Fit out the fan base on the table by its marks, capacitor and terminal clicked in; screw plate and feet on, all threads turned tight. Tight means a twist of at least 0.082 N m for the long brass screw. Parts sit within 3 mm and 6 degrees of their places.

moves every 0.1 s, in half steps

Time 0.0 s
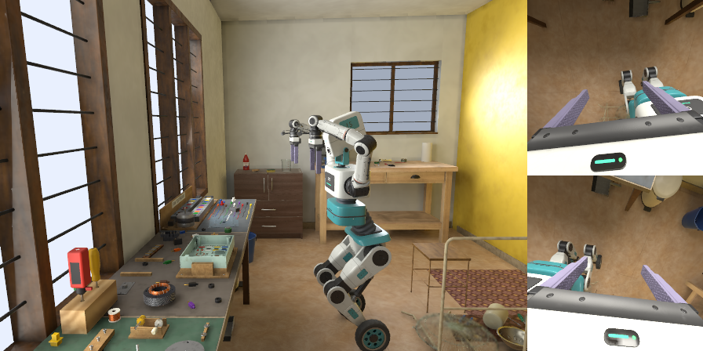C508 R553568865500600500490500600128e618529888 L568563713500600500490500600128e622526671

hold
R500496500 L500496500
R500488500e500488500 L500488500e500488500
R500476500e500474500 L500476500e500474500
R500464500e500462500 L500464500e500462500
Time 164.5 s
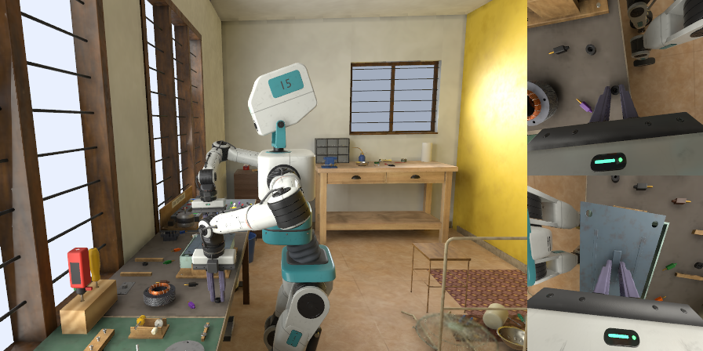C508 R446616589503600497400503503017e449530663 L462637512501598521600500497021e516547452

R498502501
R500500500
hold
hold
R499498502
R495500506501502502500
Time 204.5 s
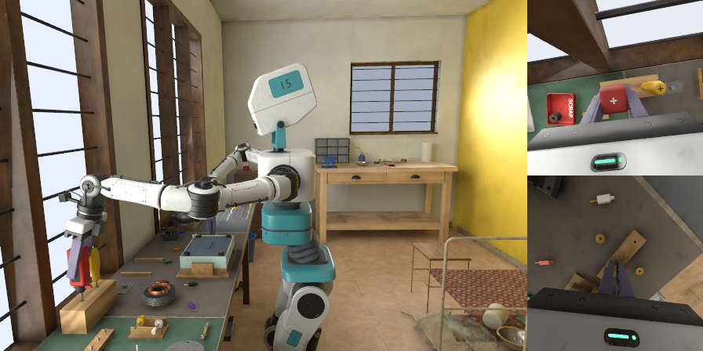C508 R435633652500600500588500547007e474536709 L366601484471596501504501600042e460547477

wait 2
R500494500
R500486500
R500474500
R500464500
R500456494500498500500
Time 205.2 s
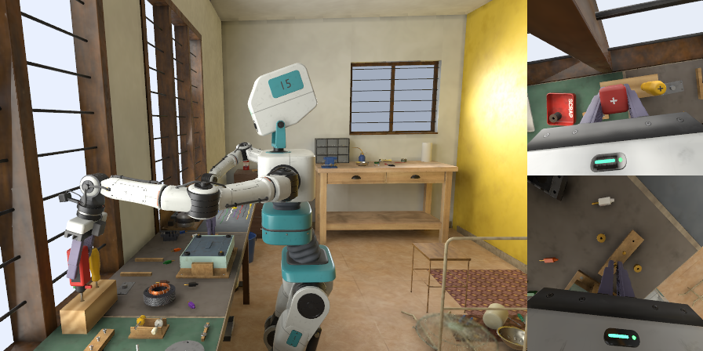C508 R435628652500600500588500547007e475534710 L366601484471596501504501600042e460547477

R499454484500494500500
R495450462500488500500e482470476
R492448440499482498500
R491446423499478498500
R488444414500474500500
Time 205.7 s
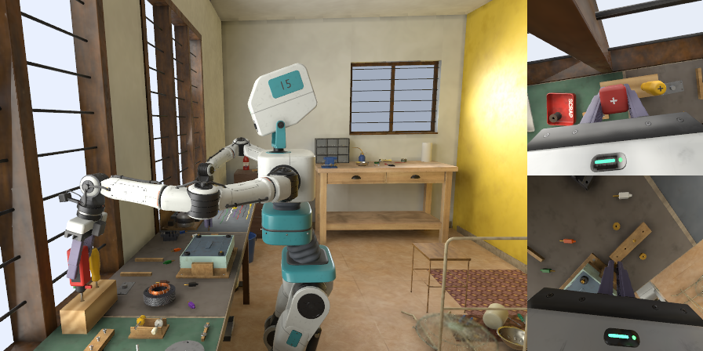C508 R434615640500600500581500558007e469527703 L366601484471596501504501600042e460547477

R489450409500472500500
R488458405498474501500e457472429
R489474401498474501500
R487484397498472501500
R487496397498472501500
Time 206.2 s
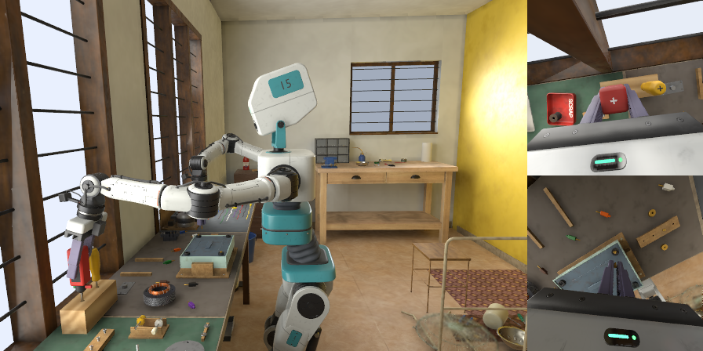C508 R431605613500600500564499577007e457522682 L366601484471596500504501600042e460547477

R487500395498474501500
R486502393498474501500e470506402
R487502395499474502500
R486502400499474502500
R487504404498476501500
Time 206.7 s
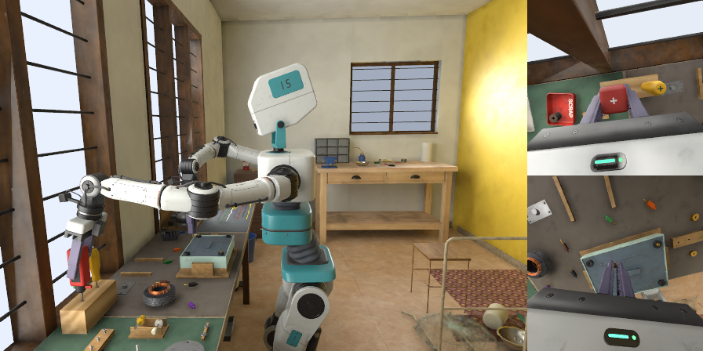C508 R427605585500600500542499591007e449525655 L366601484471596501504501600042e460547477

R489506417498478501500
R492508431499482502500
R494510454499488502500e502508453
R496512474498494501500
R496510489
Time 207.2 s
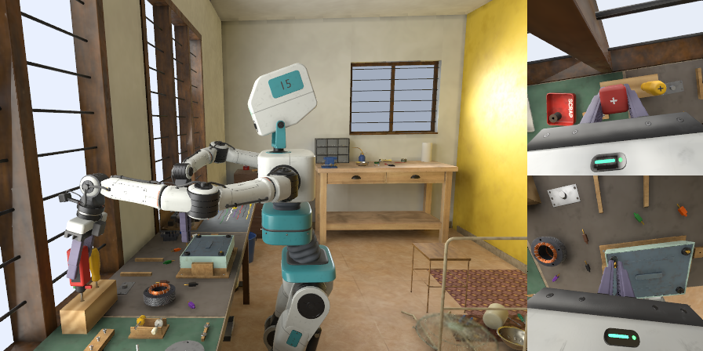C508 R425608569500600500529500596007e449529639 L366601484471596501504500600042e460547477

R499510498
R500506500
R501504502
hold
hold
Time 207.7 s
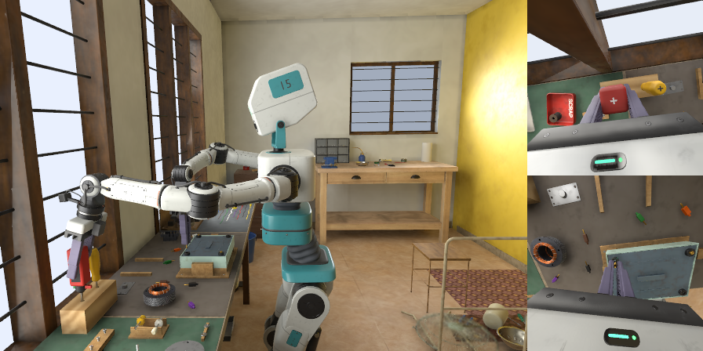C508 R425609568500600499529500596007e448530639 L366601484471596501504501600042e460547477

hold
R502502499
R502506499
R502510499
R502514499498498501500
R502518499
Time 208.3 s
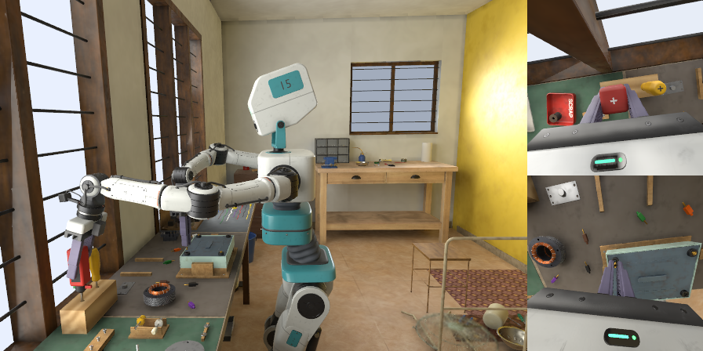C508 R425612568500600499529501596007e448531639 L366601484471596501504501600042e460547477

R501518502
R501514502
R500510500
R500508500
hold
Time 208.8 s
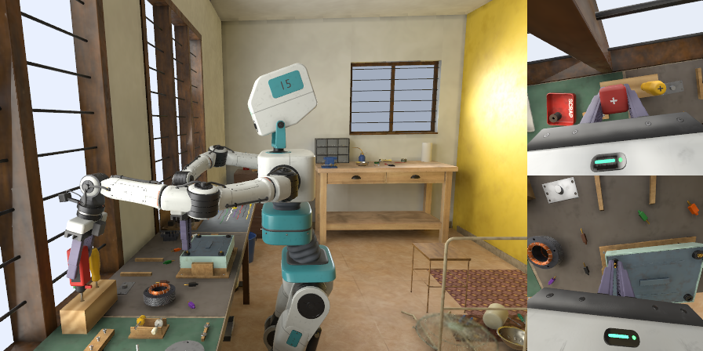C508 R425615568500600499528501596007e448533639 L366601484471596501504501600042e460547477

R500502500
hold
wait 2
R500502500
R500504500
R500508500
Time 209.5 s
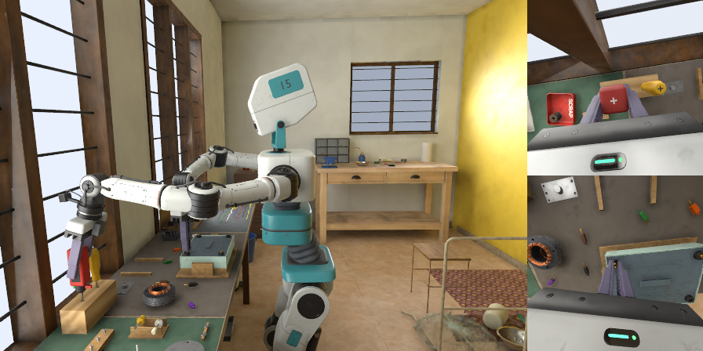C508 R425616568500600499528501596007e448534639 L366601484471596501504501600042e460547477

R500510500
hold
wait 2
R500502500
R500496500
hold
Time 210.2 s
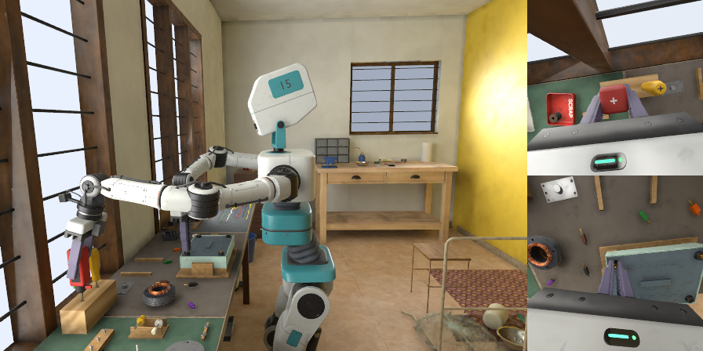C508 R425616568500600499528501596007e448534639 L366601484471596501504501600042e460547477

hold
R500504500
R498508501
hold
R500502500
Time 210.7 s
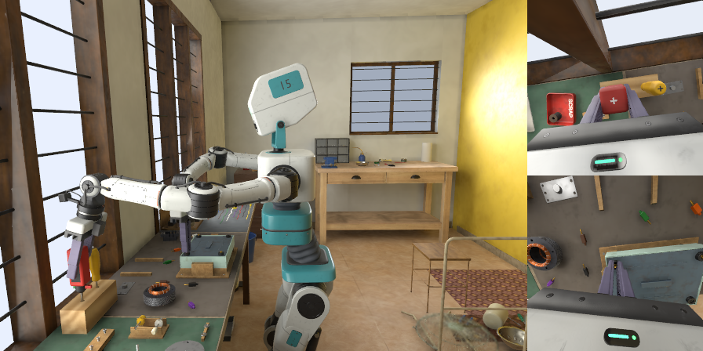C508 R425617568500600499528501596007e447535639 L366601484471596501504501600042e460547477

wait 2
R500502500
R500504500
hold
R501502502501502502512
R501502502
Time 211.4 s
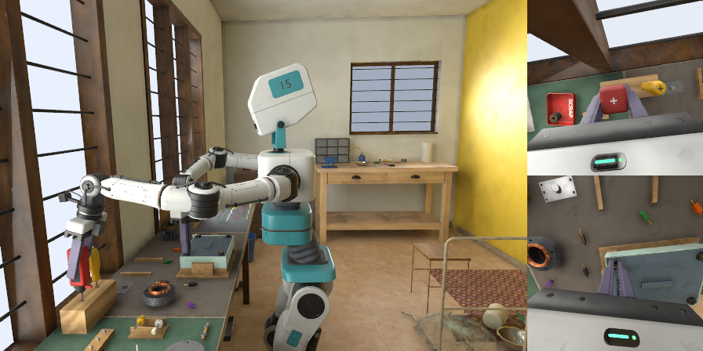C508 R425618568500600499529501596007e447535639 L366601484471596501504501600042e460547477

hold
hold
R502498499
R501490502
R500480508500500500507
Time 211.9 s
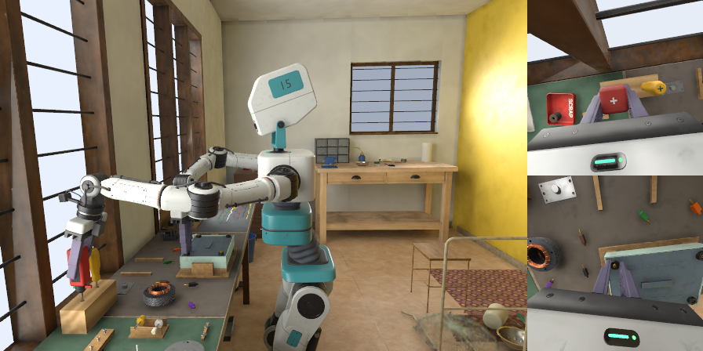C508 R425617568499600499529501596019e447534639 L366601484471596501504501600042e460547477

R504472528e501476531
R508468552e501468552
R509472577e503470577
R510482595e506480594
R511490603e511486599
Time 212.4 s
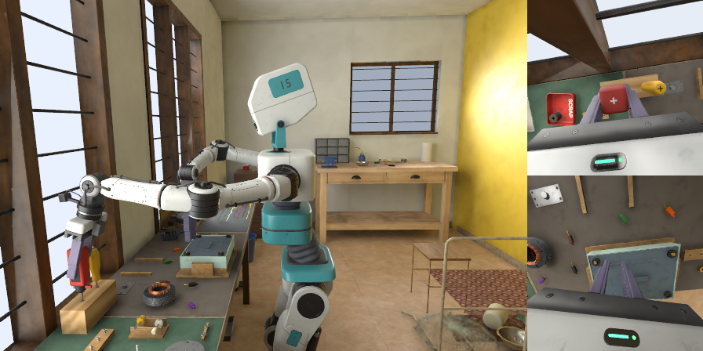C508 R427610584499600499529502596026e448528656 L366601484471596501504500600042e460547477

R513496605e519486595
R514498607
R514500607
R512500607
R512500607503498497500
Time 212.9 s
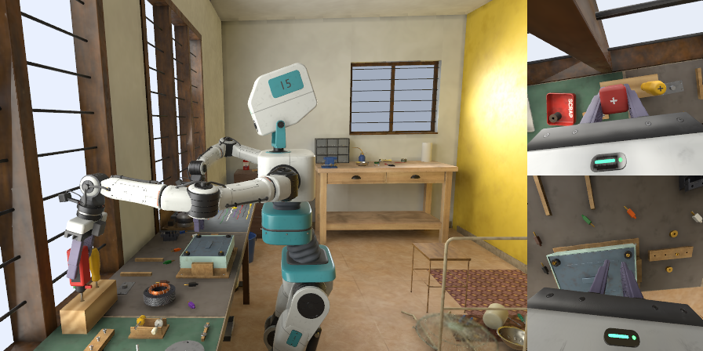C508 R430610613499600498529502596026e456526683 L366601484471596501504500600042e460547477

R513504605e548498582
R513512603502500499500
R512520601
R512530601
R511534597
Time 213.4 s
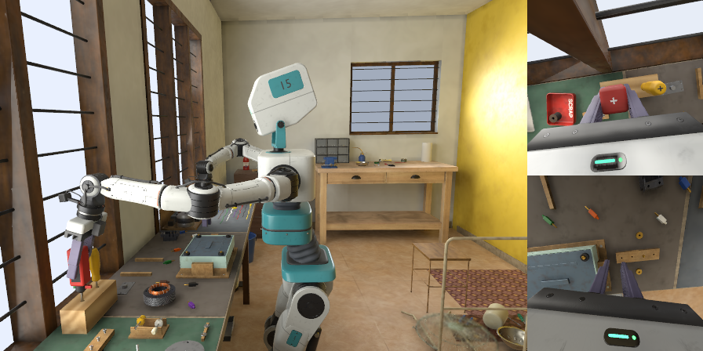C508 R433614641499600499528501596026e470530705 L366601484471596501504500600042e460547477

R510536589
R509532577e542518535
R507528563504500499500e536508529
R505522543
R504520526
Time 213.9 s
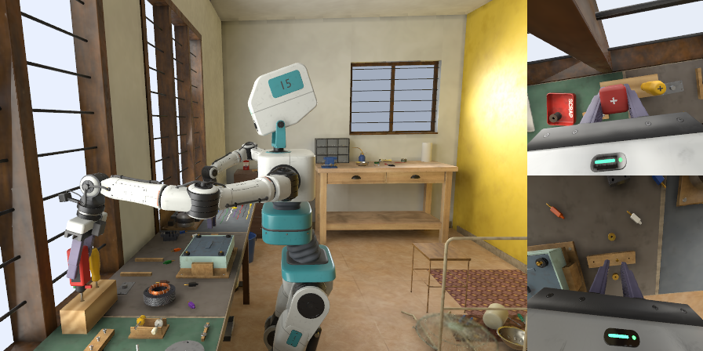C508 R435622660500600500528500596026e482535715 L366601484471596501504501600042e460547477

R502516512
R499512504
hold
R500502500
hold
hold
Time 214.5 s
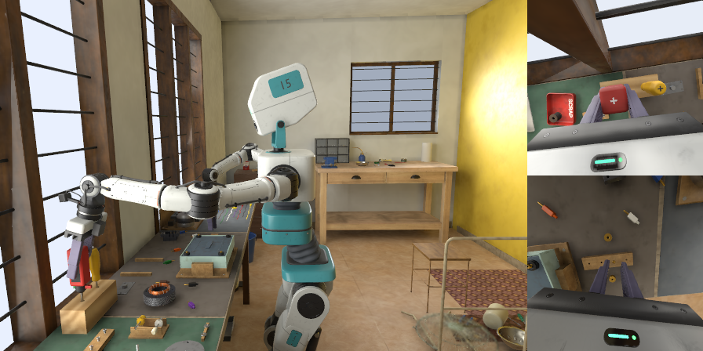C508 R435625661500600501529499596026e482536716 L366601484471596501504501600042e460547477

hold
hold
hold
R502500499
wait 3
R500504500
R501512498
R501522498498500501500
R501528498
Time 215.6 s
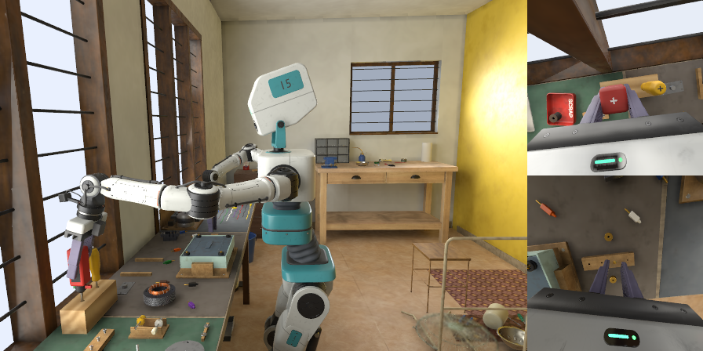C508 R436628661500600500529500596026e482537715 L366601484471596501504500600042e460547477

R499530498
R501530498500502500473
R500520500
hold
R500500500
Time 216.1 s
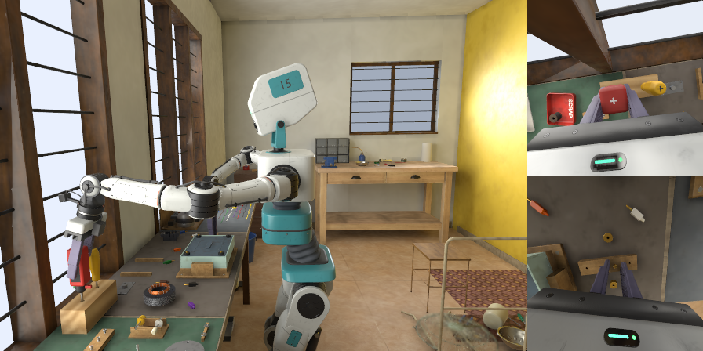C508 R436634661500600500529500596014e480539715 L366601484471596501504501600042e460547477

hold
hold
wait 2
R500494500
R500486500
R502476499
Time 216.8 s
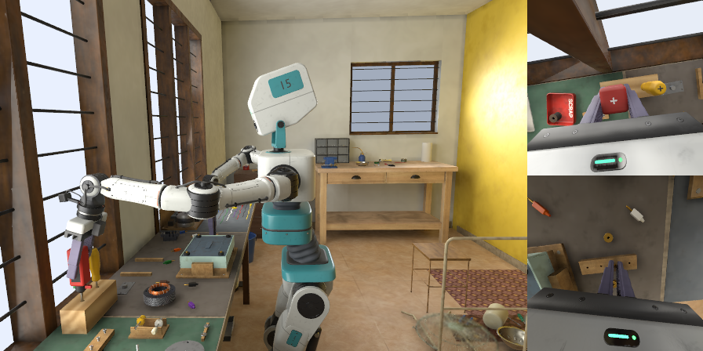C508 R435632660500600500529500596007e481539715 L366601484471596501504501600042e460547477

R502466499
R505460494
R509458487e501476496
R519462467e493476492
R530464447
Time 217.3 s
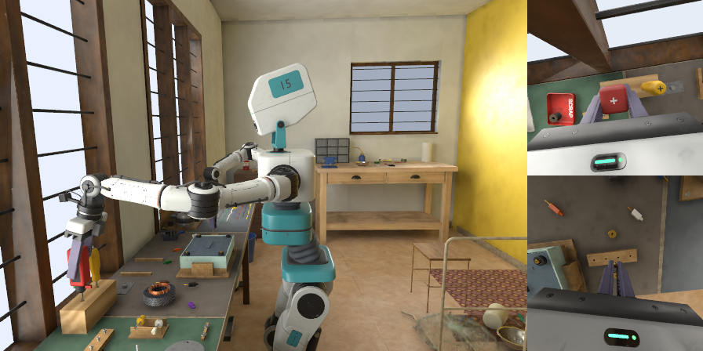C508 R438622657500600500529500596007e482534715 L366601484471596500504501600042e460547477

R539466429
R546466419
R551468413
R551468413e456466451
R548470418
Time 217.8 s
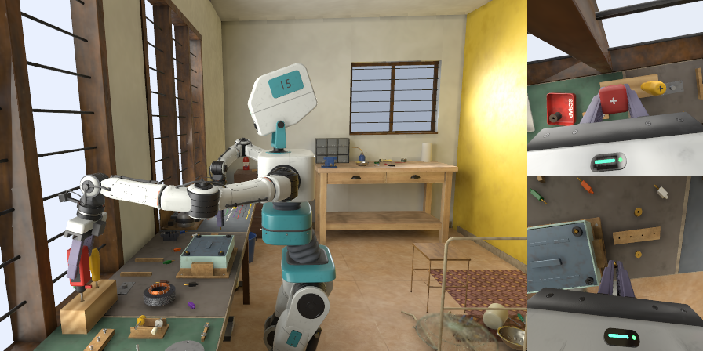C508 R450613635499600501529500596007e471527705 L366601484471596500504501600042e460547477

R544472424498498499500
R538478434
R530484447
R521494464
R513502479500500500500
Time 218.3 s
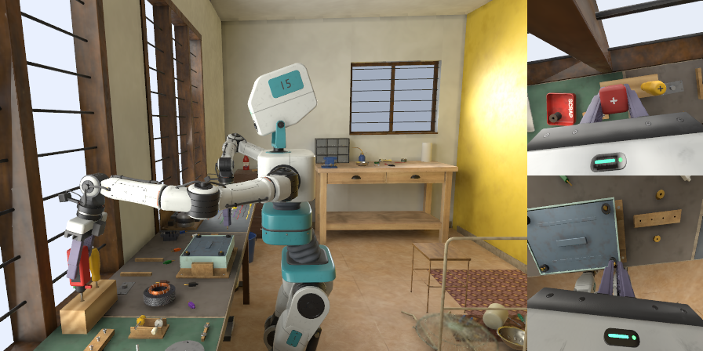C508 R459608619500600500529500596007e463522692 L366601484471596501504500600042e460547477

R506508492
R501508498
R500506500
hold
hold
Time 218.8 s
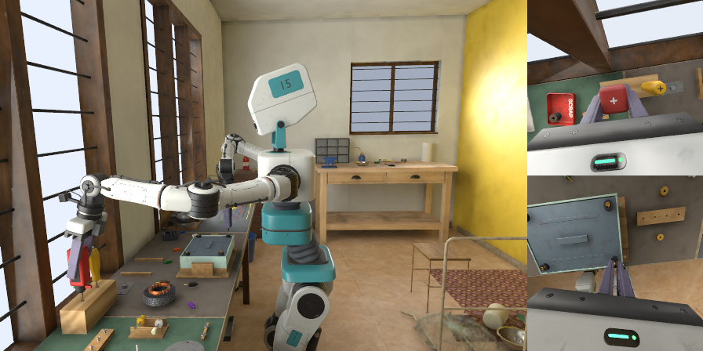C508 R460609618500600500529500596007e461522691 L366601484471596501504501600042e460547477

hold
R500504500
R498508501
R498512501
R500516500499500498500
R500518500
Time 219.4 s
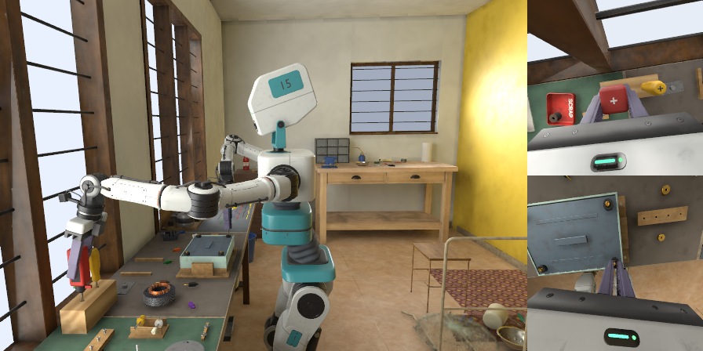C508 R460612618501600500529500596007e461524690 L366601484471596501504501600042e460547477

R500518500
R500514500e496502495
R500512500e498496492
R500508500e499498496
Re499502498
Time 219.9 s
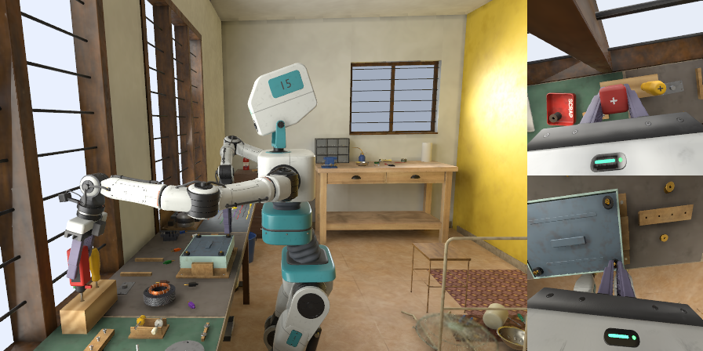C508 R459616618501600500529500596007e460525689 L366601484471596501504500600042e460547477

hold
hold
R500502500
R500506500
R500508500
R500508500
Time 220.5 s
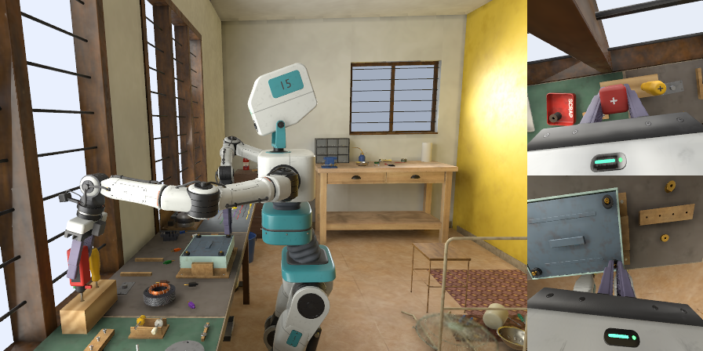C508 R460617618501600500529500596007e459526689 L366601484471596501504501600042e460547477

R500506500
hold
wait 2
R500500500
R500502500500500500512
hold
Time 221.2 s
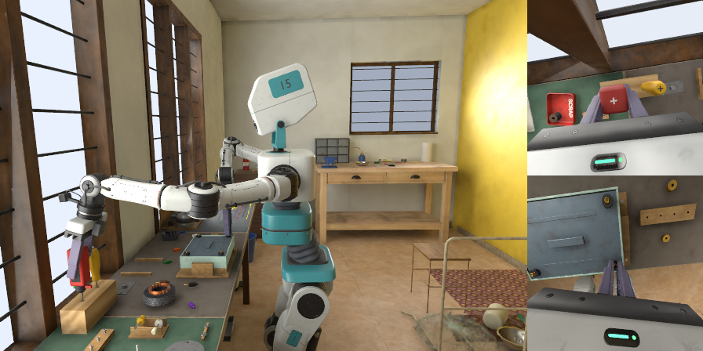C508 R459618618501600500529500596007e459526689 L366601484471596501504501600042e460547477

hold
hold
hold
hold
L502496499
R501492502 L502488499
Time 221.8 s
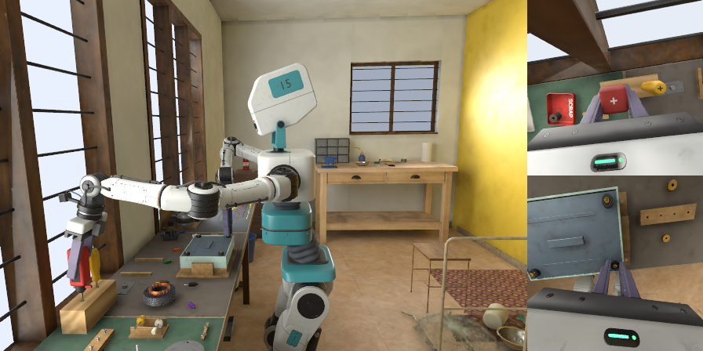C508 R459618618501600500529500596019e459526689 L366601484471596501504500600042e460547477

R499482509500500500510 L500478500
R493472525 L501462502
R488466543 L501450502
R484466565 L502440501
R479466582 L501438502
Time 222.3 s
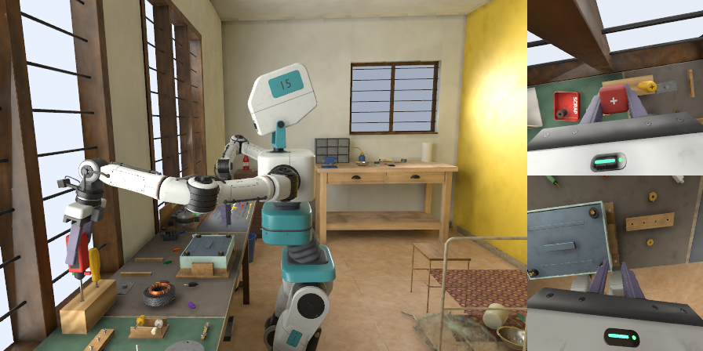C508 R456610629501600500529500596029e467524699 L366589484471596501503500600042e459543478

R475468589 L503440503
R476468591 L509444508498498501500
R476468591e573508555 L523454520498494501500
R476468591 L540464536500490500500
R474468592502500501500 L560474553502486499500e536494466
